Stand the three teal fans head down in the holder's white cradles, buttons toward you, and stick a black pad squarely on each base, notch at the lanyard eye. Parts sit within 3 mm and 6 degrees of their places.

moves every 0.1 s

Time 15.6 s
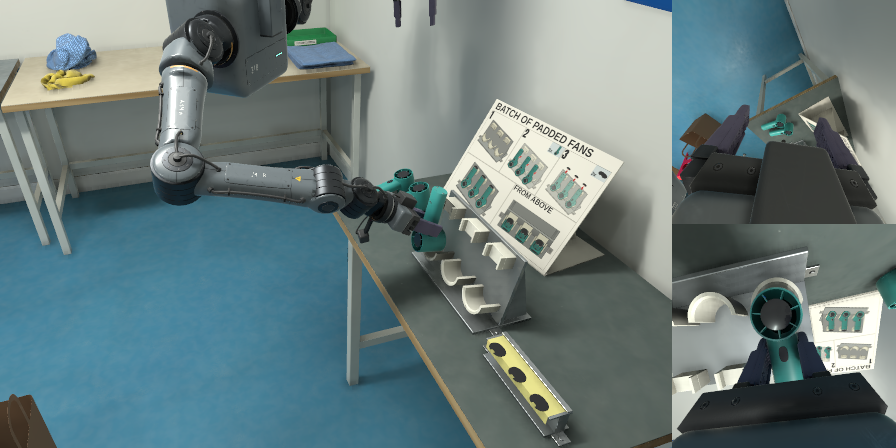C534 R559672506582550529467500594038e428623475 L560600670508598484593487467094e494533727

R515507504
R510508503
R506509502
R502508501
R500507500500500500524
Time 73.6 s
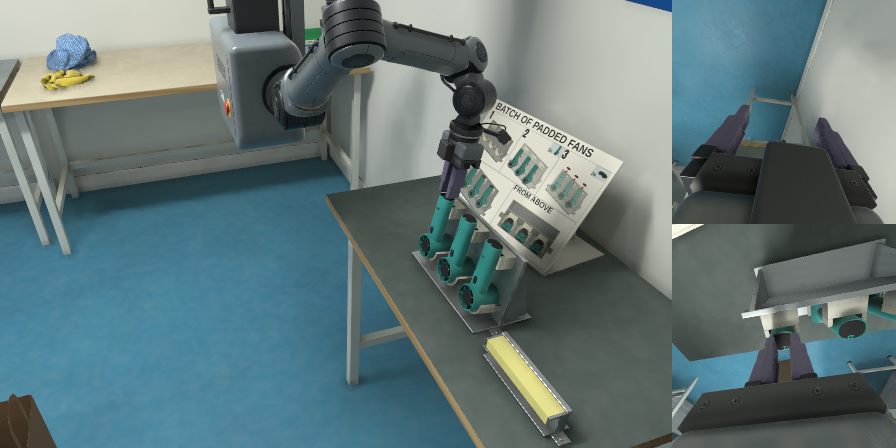C534 R564652507486599496533500406014e510558477 L505627717517598493592487537094e418560716

hold
hold
hold
R500501500
R500503500
R499505500
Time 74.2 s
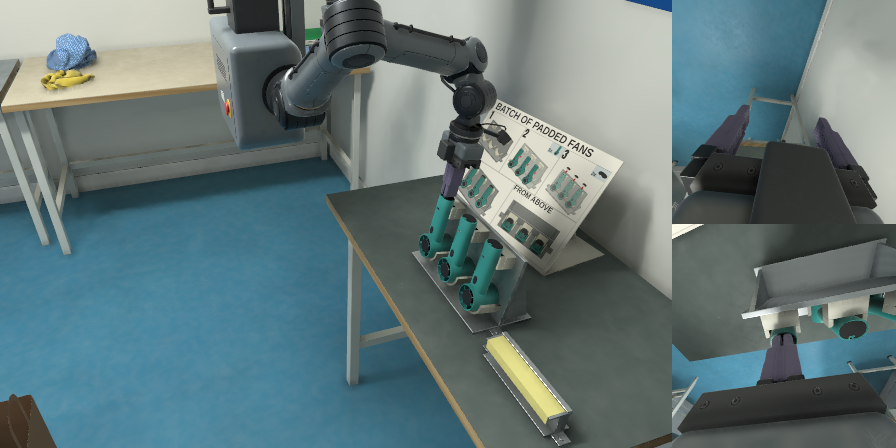C534 R564653507486599495533500406003e511559477 L505627717517598493592487537094e418560716

R498506500
R497506501
R497506501
hold
hold
R498499500
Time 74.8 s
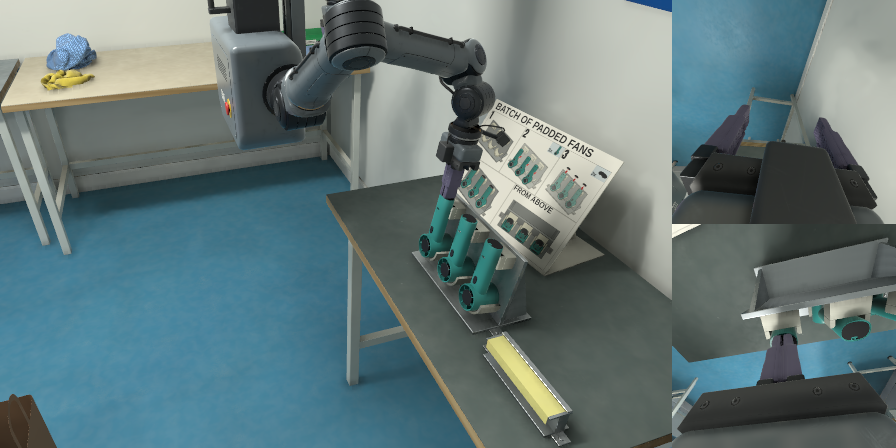C534 R564653507487599495533500406003e511559477 L505627717517598493592487537094e418560716

R498491499500500500540
R498480495501500497540e481488503
R498474490502500494540e469489498
R496476485504501488540e456501485
R495480483506500484540
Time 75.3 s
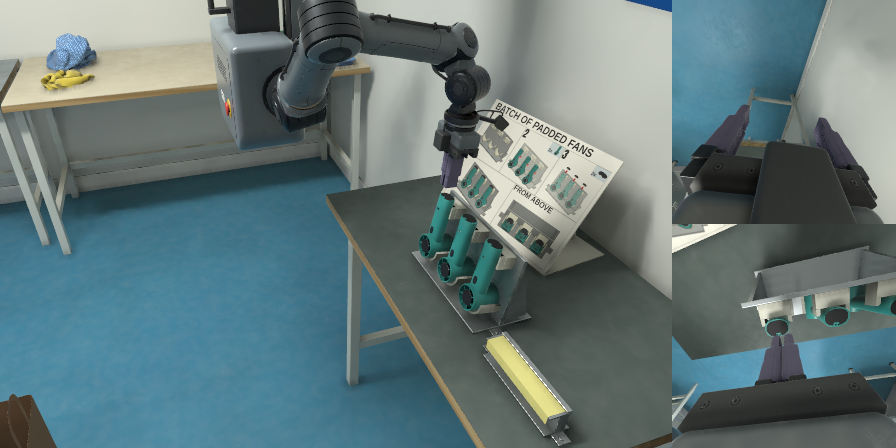C534 R563643503497600499532500405013e497557474 L505627718517598493592487537094e418560716

R494483482506500482540
R494484482506500481540
R493486482506500482539e442528486
R492488482505500484500e450534487
R493490485503500489500e465531490
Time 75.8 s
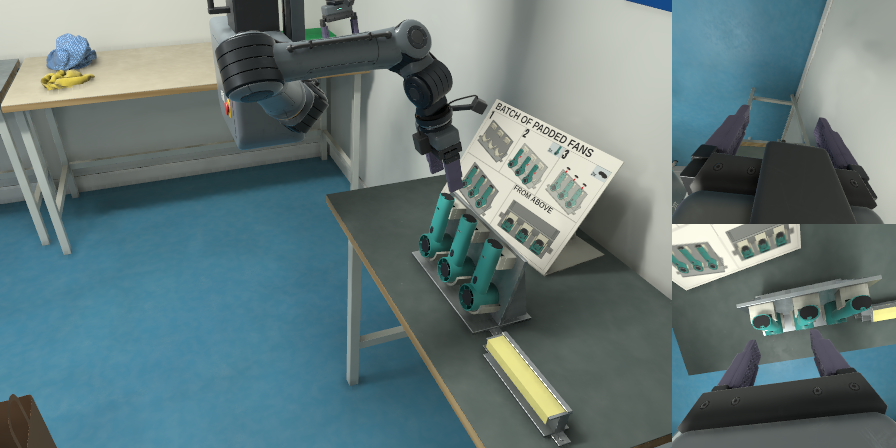C534 R559635493530595511533500406078e466571464 L505627717517598493592487537094e418560716

R495493489502500494500e482520495
R498496493e493508498
Re499502499
hold
hold
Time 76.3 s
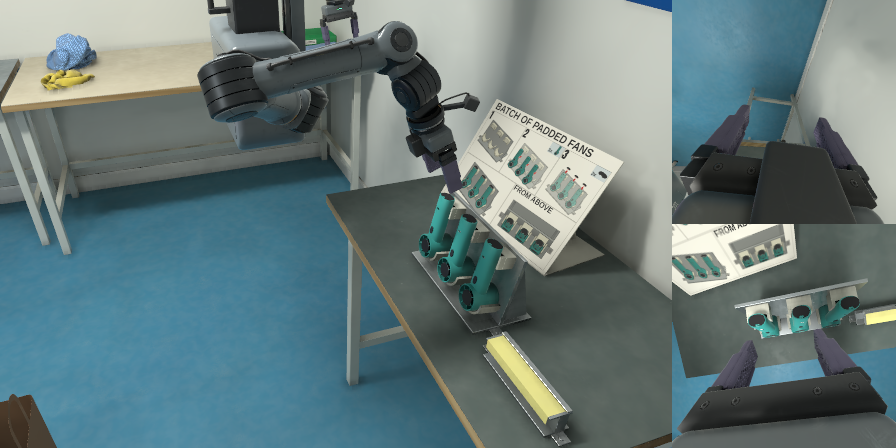C534 R558633490535593513533500406080e461577462 L505627717517598493592487537094e418560716

hold
hold
hold
hold
hold
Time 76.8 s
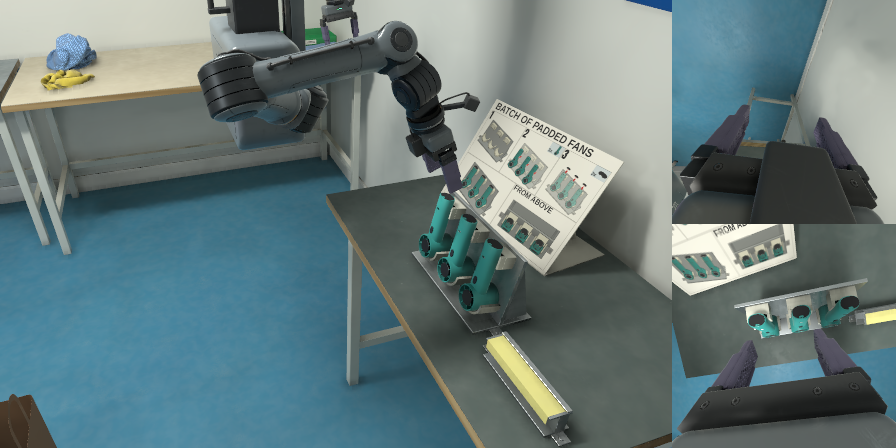C534 R558633490535593513533500406080e461576462 L505627717517598493592487537094e418560716

hold
hold
hold
hold
hold
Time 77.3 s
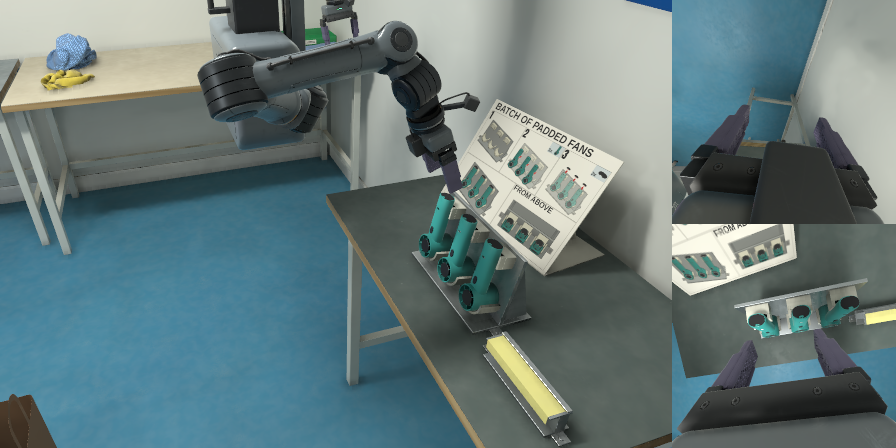C534 R558633490535593513533500406080e461576462 L505627717517598493592487537094e418560716

done
